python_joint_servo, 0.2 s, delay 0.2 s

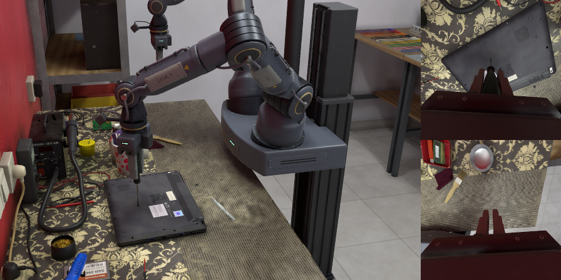R joints 0 3 -23 111 -20 60 -13, 341 -377 233, 0 0 -100, 0 -100 0, 8. L joints 29 41 35 94 -50 62 -1, 499 261 128, 0 0 -100, -49 -87 0, 26. Torso joints 497. Base. Camera 588 1452 747, -22 -89 -41, -97 23 1
right.servo_j([-0.004, 0.052, -0.397, 1.943, -0.349, 1.040, -0.234])
right.gripper.move(0.008)
left.servo_j([0.507, 0.719, 0.613, 1.634, -0.865, 1.077, -0.026])
left.gripper.move(0.026)
torso.move(0.497)
base.move(0.000, 0.000, 0.000)

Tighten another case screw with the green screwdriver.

right.servo_j([-0.004, 0.054, -0.397, 1.944, -0.349, 1.038, -0.234])
right.gripper.move(0.009)
left.servo_j([0.599, 0.779, 0.760, 1.634, -0.979, 1.142, -0.851])
left.gripper.move(0.000)
